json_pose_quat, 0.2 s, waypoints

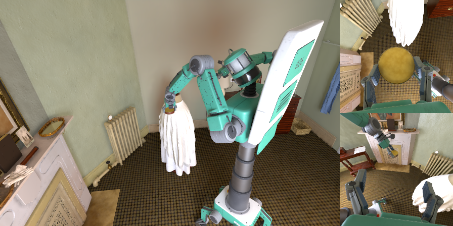R 414 -170 703, 43 78 -45, 78 -58 -25, 116. L 563 153 528, 41 -25 -88, -53 -85 0, 75. Base. Camera -364 970 1236, 64 -57 -51, -69 -72 -8
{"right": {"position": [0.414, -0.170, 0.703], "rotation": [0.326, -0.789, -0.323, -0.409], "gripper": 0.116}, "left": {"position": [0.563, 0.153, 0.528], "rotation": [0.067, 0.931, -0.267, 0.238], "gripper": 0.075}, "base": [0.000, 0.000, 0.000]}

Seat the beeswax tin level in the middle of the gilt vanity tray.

{"right": {"position": [0.415, -0.168, 0.703]}, "left": {"position": [0.563, 0.155, 0.528], "rotation": [0.068, 0.931, -0.267, 0.238], "gripper": 0.066}, "base": [0.028, 0.014, 0.014]}
